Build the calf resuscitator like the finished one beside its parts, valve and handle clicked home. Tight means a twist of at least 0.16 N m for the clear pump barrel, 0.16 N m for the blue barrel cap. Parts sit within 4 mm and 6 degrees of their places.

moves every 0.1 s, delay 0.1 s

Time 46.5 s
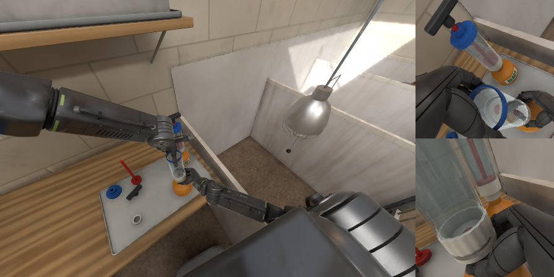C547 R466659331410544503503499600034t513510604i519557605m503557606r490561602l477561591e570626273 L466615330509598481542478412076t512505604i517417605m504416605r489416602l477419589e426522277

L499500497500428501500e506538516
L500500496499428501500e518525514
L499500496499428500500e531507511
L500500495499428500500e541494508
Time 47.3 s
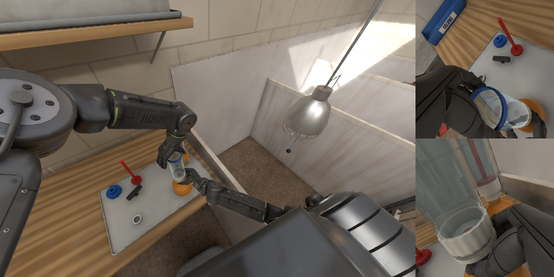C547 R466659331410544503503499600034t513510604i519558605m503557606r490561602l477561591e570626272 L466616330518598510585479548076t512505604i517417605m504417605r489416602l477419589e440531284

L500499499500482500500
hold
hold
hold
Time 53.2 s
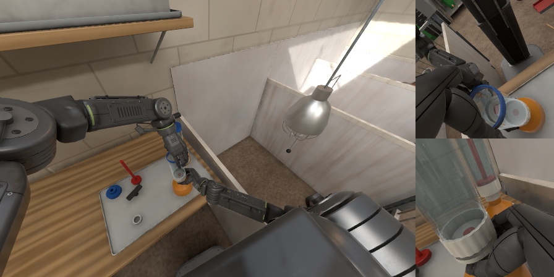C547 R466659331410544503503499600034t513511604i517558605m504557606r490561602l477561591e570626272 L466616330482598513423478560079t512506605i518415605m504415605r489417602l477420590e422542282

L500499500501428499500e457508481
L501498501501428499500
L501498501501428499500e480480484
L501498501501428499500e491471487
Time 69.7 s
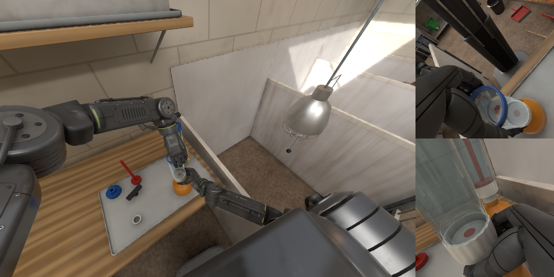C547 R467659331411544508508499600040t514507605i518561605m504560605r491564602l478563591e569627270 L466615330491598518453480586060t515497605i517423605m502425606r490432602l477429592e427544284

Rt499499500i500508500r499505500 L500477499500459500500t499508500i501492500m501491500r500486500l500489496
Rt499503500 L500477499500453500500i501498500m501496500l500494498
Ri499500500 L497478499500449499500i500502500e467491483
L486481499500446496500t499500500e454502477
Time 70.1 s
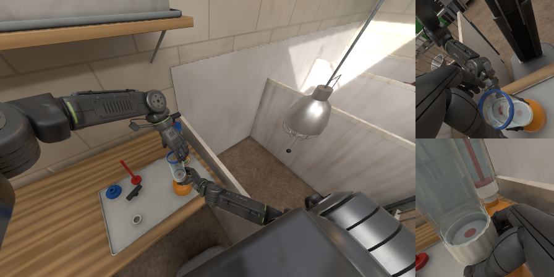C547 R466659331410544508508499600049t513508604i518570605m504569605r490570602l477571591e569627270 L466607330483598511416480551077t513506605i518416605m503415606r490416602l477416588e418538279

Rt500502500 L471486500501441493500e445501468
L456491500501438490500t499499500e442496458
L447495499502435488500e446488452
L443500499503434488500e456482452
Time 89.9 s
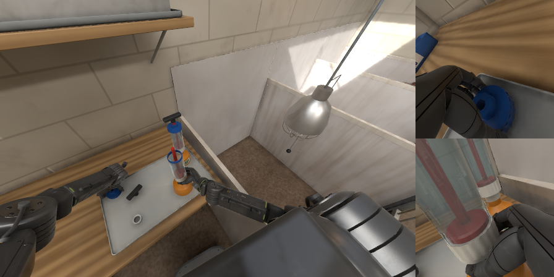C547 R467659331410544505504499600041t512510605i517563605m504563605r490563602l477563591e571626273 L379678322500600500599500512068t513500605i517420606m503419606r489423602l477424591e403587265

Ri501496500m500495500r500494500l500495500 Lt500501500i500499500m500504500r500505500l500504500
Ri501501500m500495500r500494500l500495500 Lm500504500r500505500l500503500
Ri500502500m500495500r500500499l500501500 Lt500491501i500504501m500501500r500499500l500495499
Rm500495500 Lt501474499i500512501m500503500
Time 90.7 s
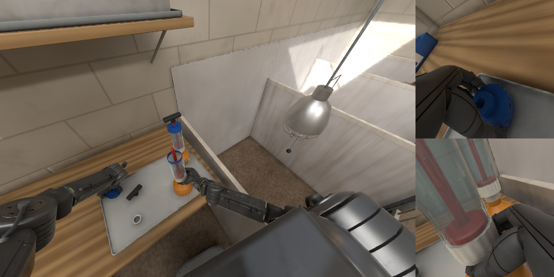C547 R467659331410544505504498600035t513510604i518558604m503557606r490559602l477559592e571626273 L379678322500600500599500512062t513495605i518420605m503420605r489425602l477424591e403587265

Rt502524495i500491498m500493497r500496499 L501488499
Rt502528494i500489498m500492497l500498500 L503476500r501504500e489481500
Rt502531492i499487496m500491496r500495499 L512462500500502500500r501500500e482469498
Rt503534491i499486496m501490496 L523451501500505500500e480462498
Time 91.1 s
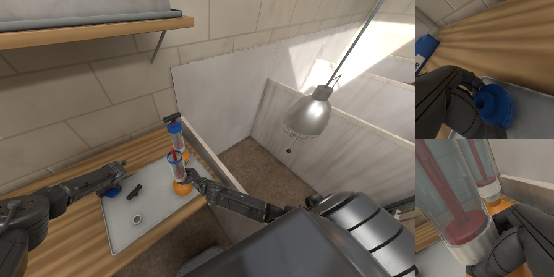C547 R467659331410544505504498600034t513511604i517558605m503556605r490559602l477559592e571626272 L381672322500600500599500511062t513495605i518420605m503421605r489427602l477425591e400582264

Rt503536490i500485496 L534443502500508500500t501465493r500502500e482456500
Rr500495499l499498500 L541438503500509500500r500504500e489449505
Rt502535489 L544436503499510500500e496442508
Re500499502 L544435503499510500500r501502500e505438512
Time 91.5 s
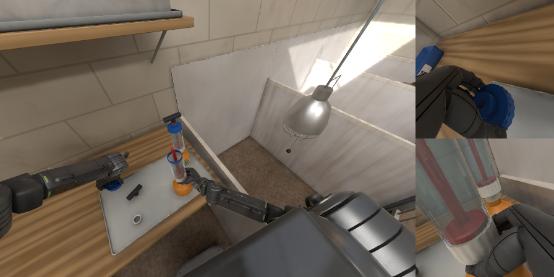C547 R467659331410544505504498600033t513511605i518558605m504556605r490559602l478559592e571626273 L391655323500600501600500503062t513495605i518420605m503421605r489427602l477425591e395570264

L544435503499510500500e512434513
L544435502499510500500e519433513
L544435502499510500500e524433510
L544435502499510500500e528435507
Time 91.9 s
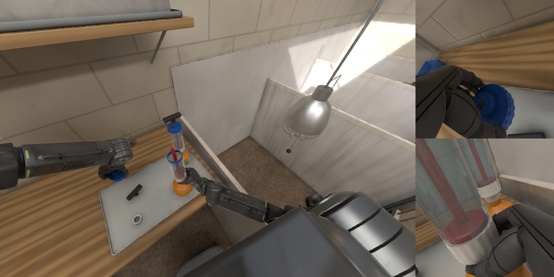C547 R467659331410544505504498600033t513511604i518558605m504556605r490559602l478559592e571626273 L407631325500600501599500489062t513495605i518420605m503421605r490427602l477425591e400543269

L544435503499510500500e532436503
L545435503499510500500e531443499
L545435503499510500500e527452495
L546436503500510500500e523460493
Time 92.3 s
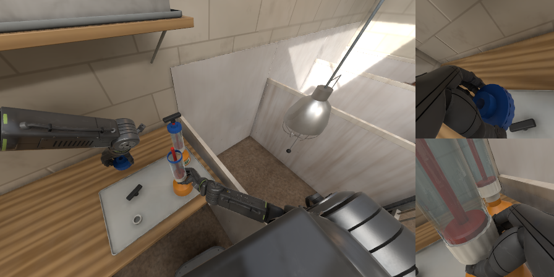C547 R466659331410544505504498600033t513511604i518558605m504556605r490559602l478559592e570626273 L421610326499600500598501478062t513495605i518420605m503421605r490427602l477425591e409524269

L552442504500511499500e531461495
L558451505500511499500e538466499
L566468505500512500500e550471505
L571483506500512500500e552484511
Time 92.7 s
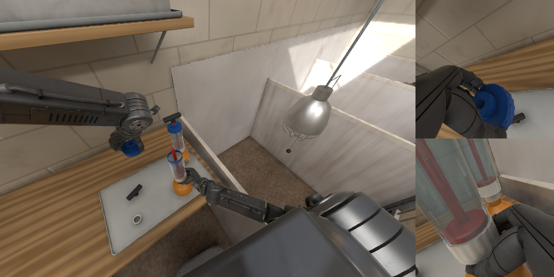C547 R467659331410544505504498600033t513511604i518558605m504556605r490559602l478559592e570626273 L440593328500600501594500466062t513495605i518420605m503421605r490427602l477425591e421512268

L571498505500511500500e541504519
R500501500 L566507505500509499500e528520524
L552510504500507499500e520523522
R499502499 L538509502500505499500
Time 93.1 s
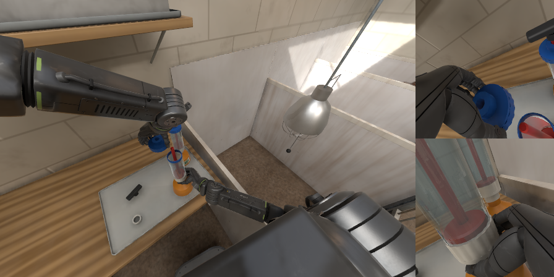C547 R466659331410544505504498600033t513511604i518558605m504556605r490559602l478559592e570626273 L459593329499600500590501456062t513495605i518420605m503421605r490427602l477425591e431512272

L522505501
Rt500535489l498497500
hold
hold
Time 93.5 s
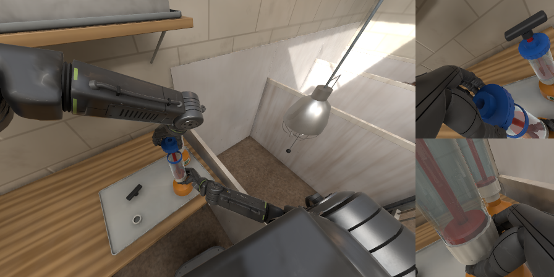C547 R466659331410544505504498600033t513511604i518557605m504556605r490559602l478559592e570626273 L467595330500600500589500454062t513495605i518420605m503421605r490427602l477425591e436517277

L499500499
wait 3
L498500498
hold
hold
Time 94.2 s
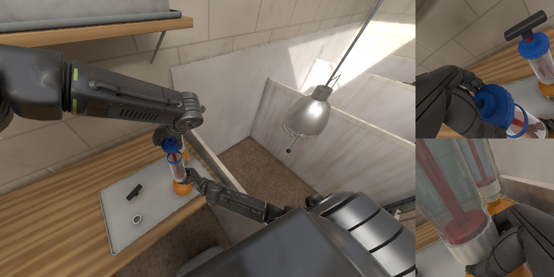C547 R466659331410544505504498600033t513511604i518557605m504556605r490559602l478559592e570626273 L467595330500600500589500454062t513495605i518420605m503421605r490427602l477425591e435517277

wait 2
L499500499498501500500
Rl497497500 L499502499494501501500e506501502
L499505499492500501500
L500506499492500501500e511502503
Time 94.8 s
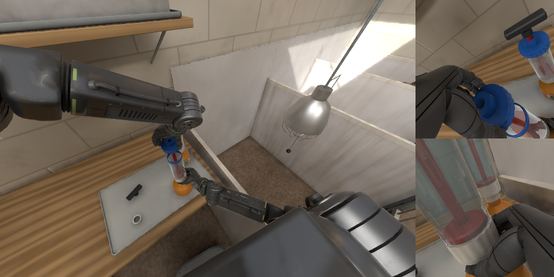C547 R466659331410544505504498600033t513511604i518557605m504556605r490559602l478559592e570626273 L467595330500600498588499453062t513495605i518420605m503421605r490427602l477425591e436517277

L500507498494500501500
L500506499
L499506499
L499507499
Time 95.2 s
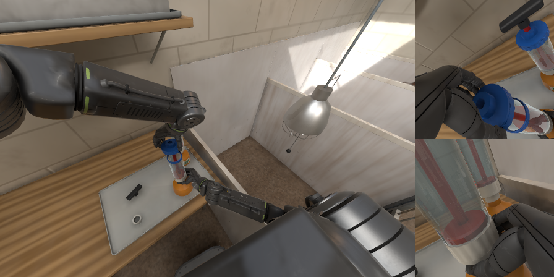C547 R466659331410544505504498600033t513511604i518557605m504556605r490559602l478559592e570626273 L467598330498600490588497453062t513495605i518420605m503421605r490427602l477425591e438518278

L499507499
L500507499
L500507499
Ri499486496m500491497r500494499l496496500 L499506499e497507503
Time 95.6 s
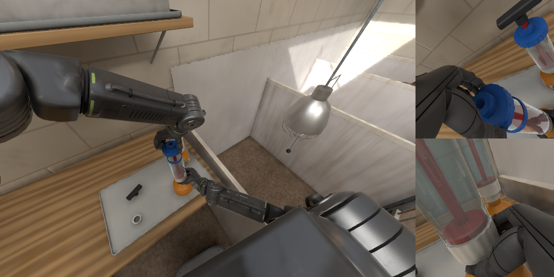C547 R466659331410544505504498600033t513511604i518557605m504556605r490559602l478559592e570626273 L467600330498599490588497453062t513495605i518420605m503421605r490427602l477425591e439519278

L499506499e496507503
L499506499t500466493i499524499e497507503
L500507498e498506503
L500507499
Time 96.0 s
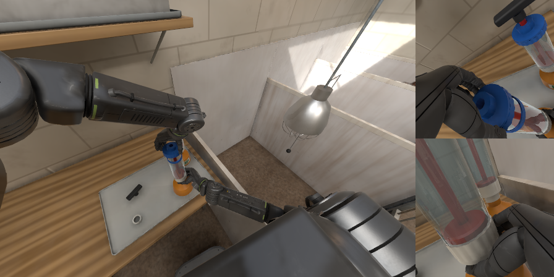C547 R466659331411544505504498600033t513511604i517557605m504556605r490559602l478559592e570626273 L467602330498599490588497453062t513495605i518420605m503421605r490427602l477425591e438521279

L500507499
L499507499
L499507499
L499506499
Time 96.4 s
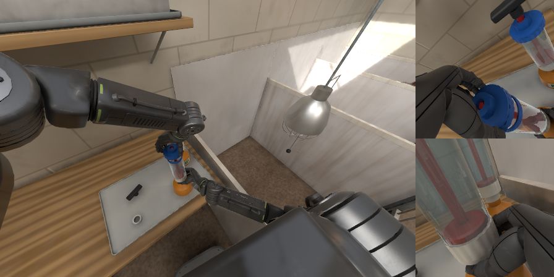C547 R466659331411544505504498600033t513511604i517557605m504556605r490559602l478559592e570626273 L467605330498599490588497453062t512496605i518421605m503421605r490427602l477425591e438523280

L499506499
L500506499t503465493r500503500e498508503
L500507499
L499507499
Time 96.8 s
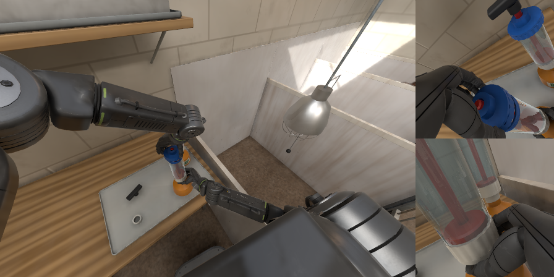C547 R466659331411544505504498600033t513511604i517557605m504556605r490559602l478559592e570626273 L467607330498599490588497453062t512495605i518421605m503421605r489427602l477425591e438525281

Rt499536489r500494498l495495500 L499507499
L499506499
L500506499
L500507499
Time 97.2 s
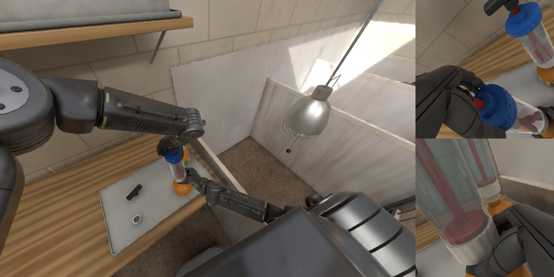C547 R466659331411544505504497600033t513511604i517557605m504556605r490558602l477559592e570626273 L467610330498599490588497453062t512495605i518421605m503421605r489427602l477425591e438526282

L500507499
L499507498t503465493r500499500e497508503
R499500499500500500500 L499499499e499500500
hold
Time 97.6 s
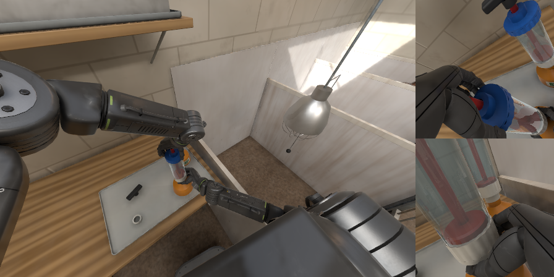C547 R466659332411544505504497600033t512511604i517557605m504556606r490558602l477559592e569626273 L467611330497600491588498453062t513496605i518421605m503421605r489427602l477425591e437528283

Ri501486496r499496499 Lr501502500
R500500499
hold
Lt502465493r500499500
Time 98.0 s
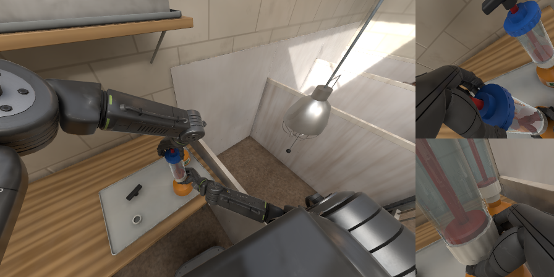C547 R466659331411545505504497600033t512511604i518557605m503556606r490558601l477559592e570626273 L467611330498600490588497453062t513496605i518421605m503421605r490427602l477425591e438527282

L499500498500503499500
L499501498500508499500e489505500
L499501498499518499500r500502500e478509499
L499502497499528499500e467513497
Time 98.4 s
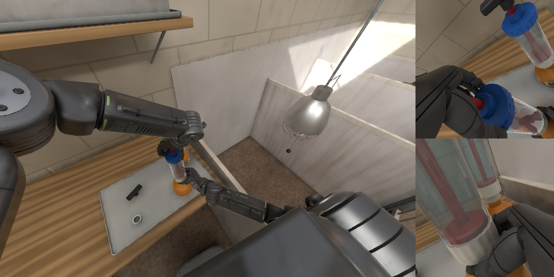C547 R466659331411545505504497600033t512511604i518557605m503556606r490558601l477559592e570626273 L467611330497600490584497446062t514496605i517421605m503421605r490427602l477425591e435528282

L498502498500541499500e465503492
L498502498500554499500m501511500r500499500
L498502498499564499500e447507482
L498502497499569499500e438520479
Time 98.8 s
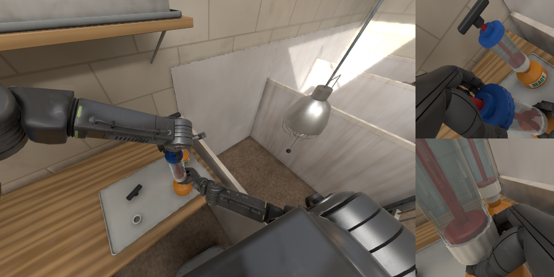C547 R466659331411545505504497600033t512511604i518557605m503556606r490558601l477559592e570626273 L466611330493599493552497415062t514496605i517421605m503422605r489427602l477425591e427528280

L497502498500570499500t500465494r500502500
L496502499500570499500
L497502499500567500500e468501479
L498502499500561500500t499465493r500499500
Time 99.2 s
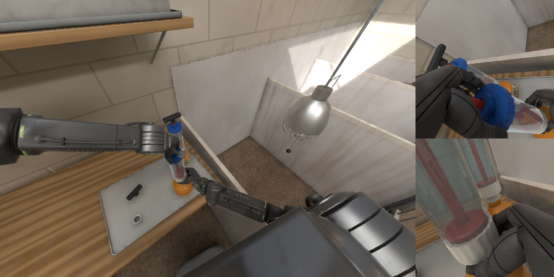C547 R466659331411545505504497600033t512511604i518557605m503556606r490558601l477559592e570626273 L466611330490599499475496403062t514496605i517421605m503421605r489427602l477425591e408533273

L498502500500555499500
L498501502500552499500e481528494
L498502503500552500500r500502500e478553497
L498502502500555500500
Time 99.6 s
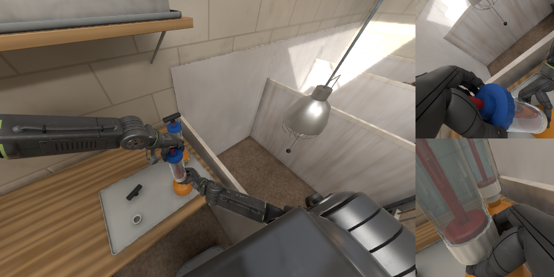C547 R466659331411545505505497600033t513511604i518558605m503556606r490558601l477559592e569626273 L466611330491599506422496437062t514496605i517421605m503421605r489427602l477425591e402534269

L498502501499560500500
L499502501499566499500t498465493i499525499r501500500
L500502501499570499500e531535525
L501502500499569499500e543513531
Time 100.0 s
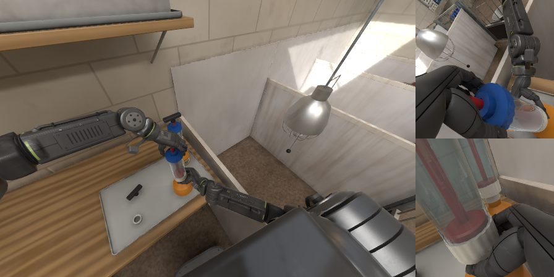C547 R466659332411545505505497600033t513511604i518558605m503556606r490558601l477559592e570626273 L466611331496599510400496501062t514495605i517420605m503421605r490427602l477425591e400553270

Re499499499 L501502500500560500500t498466493r500502500e547494530
L501502500500548500500e545478525
L501501501500530501500
L500501501
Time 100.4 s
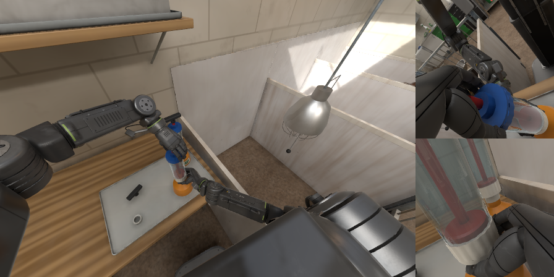C547 R466659331411545505505497600033t513511604i518558605m503556606r490558601l477559592e570626273 L466611331505599509424498565062t513495605i517420605m503421605r489427602l477425591e415552281

hold
hold
hold
L500499499500500500500
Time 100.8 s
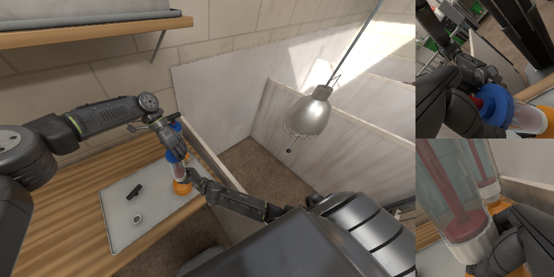C547 R466658331411545505505497600033t513511604i518558605m503556606r490558601l477559592e570626273 L466611331505600508426498568062t513495605i517420605m503421605r489427602l477425591e417551281

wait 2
L500500499
hold
L500499499500500500500
L500499499
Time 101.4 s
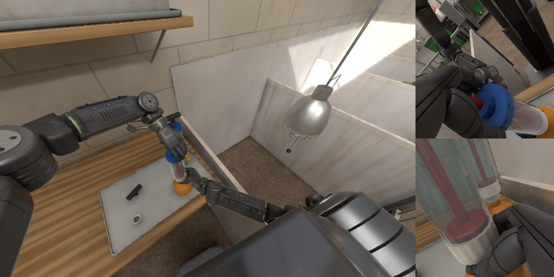C547 R466658331411545505504497600033t513511604i518558605m503556606r490558601l477559592e570626273 L466611331505600508426499568062t512495605i517420605m503421606r489427602l477425591e417551281

hold
hold
L500501499501499501500t500477498i500516501m501508500r500501500
L499502500502498502500t500495500i500504500m500502500r500501500
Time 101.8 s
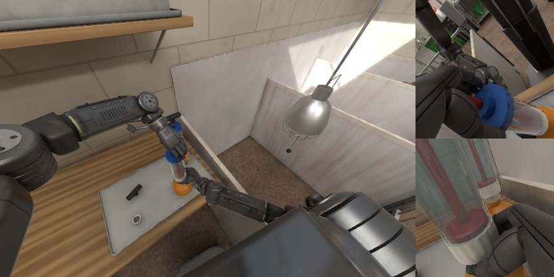C547 R466658331411545505504497600033t513511604i518558605m503556606r490558601l477559592e570626273 L466610331505600507426499568062t512495605i518420605m503421606r489427602l477425591e417551281

L499502500502497501500t500501500i500499500m500499500r500499500l500499500
Rt498536489m501491496r499497500 L499502500502494501500t500501500i499499500m500499500r500498500l500498500
L499502499500485502500t500501500i499499500m500498500r500497500
L500501498499473503500t500502500i499499500m500498500r500497500l500498499
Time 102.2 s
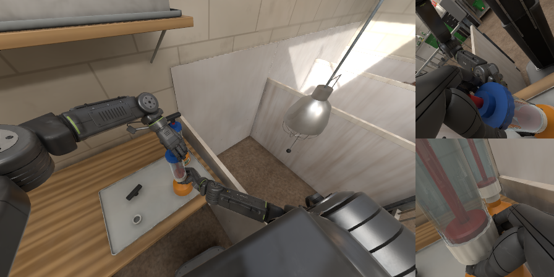C547 R466658331411545505504497600033t512511604i518558605m504556606r490558602l477559592e570626273 L466611331504600509423497564067t513497605i518418605m503419606r489425602l477423591e416551281

L500500497498457503500t500508500i500495500m500494500r500491500l500493497
L500499497498444503500t500513499i500495500m500493500r500487500l500490496
L500499498498435502500i500495499
L501499498498432501500i500498500r500494500l499494497
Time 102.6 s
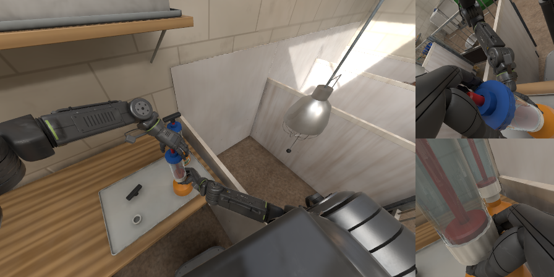C547 R466658331411545505504497600033t512511604i518557605m504556605r490558602l477559592e570626273 L466612331495600507402493520081t513508604i518411604m503412606r489414602l477417588e409547276

L502499498497432500500e503444486
L503498498497434500500e525433493
L502498498497445499500
L502498499498458499500
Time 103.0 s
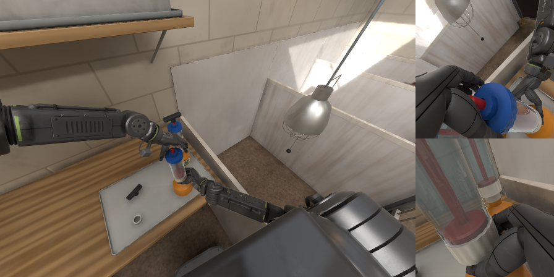C547 R467658331411545505504497600033t512511604i518557605m504556605r490558602l477559592e571626273 L467612330491600497416491446081t513511603i518411604m503411606r489410602l476412586e408531271

L501499499499468498500
L499499500499473499500
L498499499499475499500e542475500
L499499499499474500500e531484500
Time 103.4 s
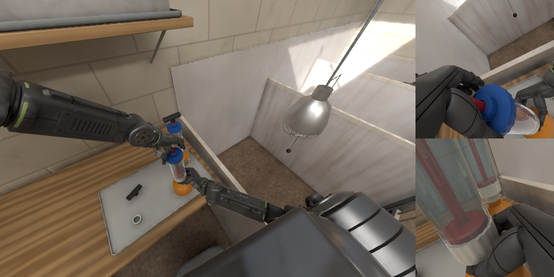C547 R466659331411545505504497600033t512511604i518557605m504556605r490558602l477559592e570626273 L467612330495600493443491419081t513511603i518410604m503411606r489410602l476412586e423515271

L500500499499473500500e520492500
L500500499500470500500e505500501
L500500500501469500500e490508502
L499499500501467500500e482514504
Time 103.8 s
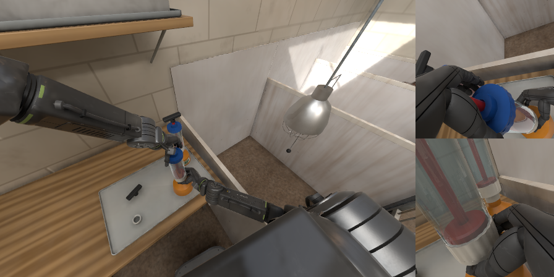C547 R466658331411545505504497600033t512511604i518557605m504556605r490558602l477559592e570626273 L466612330497599490475490404081t513511603i518410604m503411606r489410602l476412586e430511271

L499499500501457500500e478523509
L499499499501445500500e480533514
Rt500536489i500487496r500496499 L499499499501436500500e484544519
L499499499500433500500e497543521
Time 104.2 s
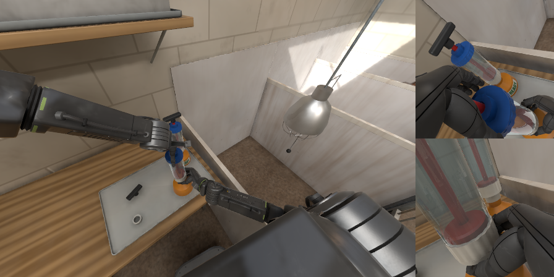C547 R466658331411545505504497600033t512511604i518557605m504556605r490558602l477559592e570626273 L467612331502600491522490403081t513511603i518410604m503411606r489410602l476412586e425517274

L499499498500439500500
L500500497500450500500e516524516
L500500497500467501500
hold
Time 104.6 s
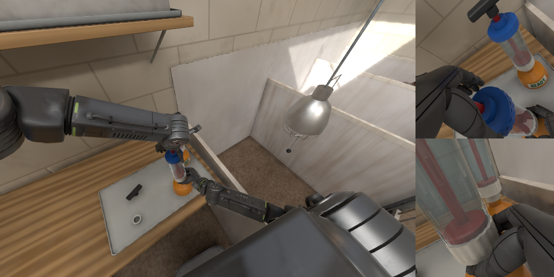C547 R466658331411545505504497600033t512511604i518557605m504556605r490558602l478559592e570626273 L466611330508600494580490440081t513511603i518410604m503411606r489410602l476412586e427529280

hold
hold
hold
hold
hold
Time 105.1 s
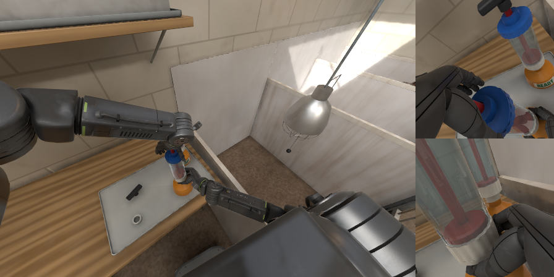C547 R466658331411545505504497600033t512511604i518557605m504556605r490558602l478559592e570626273 L466611330508600495583491444081t513511603i518410604m503411606r489410602l476412586e428530281

hold
hold
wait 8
L500499499500501500500t500492502i500507502m500502500r500503500l500502501
L500499499500502500500t500490502i500509502m500505500r500505500l500503502
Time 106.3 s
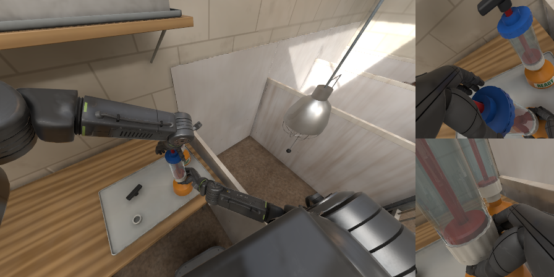C547 R466658331411545505504497600033t512511604i518557605m504556605r490558602l478559592e570626273 L466611330508600495583491444081t513511603i518411604m503411606r489410602l476412586e428530281

Rt501536489l494496499 L500500499500503500500i500508501r500505500
L500500498t500495500i500504500m500504500r500505500
L500500498500503500500t500501500i500503500m500504500r500505500l500503502
L499499498500503500500i500504500m500504500r500505500l500504502
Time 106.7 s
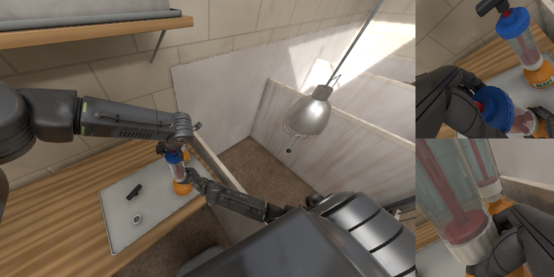C547 R466658331411545505504497600033t512511604i518557605m504556605r490558602l477559591e570626273 L466611330507600494581491442072t513502605i517420606m503416605r489416602l476415587e427530281

L499499499500503500500m500505500r500505500
L499499499500503499500i500503500m500505500r500505500l500503501e501496499
L500500499500504499500t500501500i500498500m500505500r500505500l500503501
L500499498500507500500m500505500r500505500
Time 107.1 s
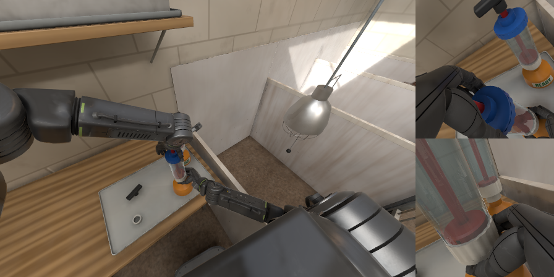C547 R466658331411545505504497600033t512511604i518557605m504556605r490558602l477559591e570626273 L466611330508600494579490439069t513504605i517423606m503422605r489424602l476420590e427529280

L500499498500515500500m500505500r500505500l500506502
L500499499500527500500t500493501i500503500m500501500r500502500l501505502
L501500499500542500500t500478501i500511500m500504499e467508490
L501500499500555499500t501464499i500518500m501508499e452522486
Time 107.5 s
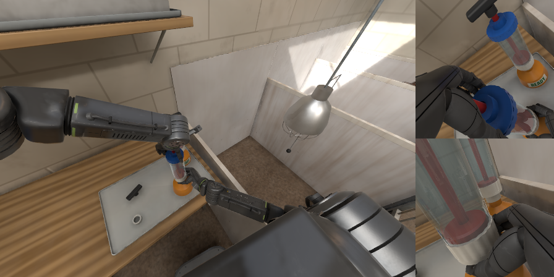C547 R466658331411545505504497600033t513511604i518557605m504556605r490558602l477559591e570626273 L466611330507600493569490428068t513504605i517422606m503425606r489428602l477425592e425528279

Rl496495500 L501500498501563499500t501464497i500519499m501511498e447527482
L500500498501567499500i499521498m501513498r500501500l500501500
L500500498501568499500t502466496
L500500498501568499500i499521499
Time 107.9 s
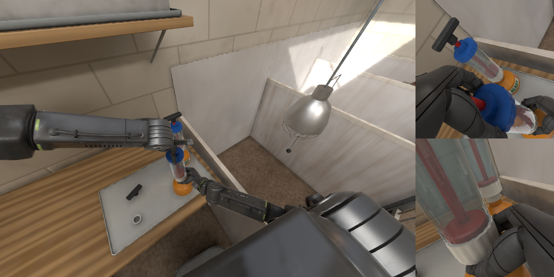C547 R467658331411545505504497600033t513511604i518557604m504556605r490558602l477559591e571626273 L467611330501599490509490401062t512499606i518423605m503424605r489428602l477427592e410534274

L501500499501567499500
L501499499501566499500
L501499499501566499500
L500500499501568499500
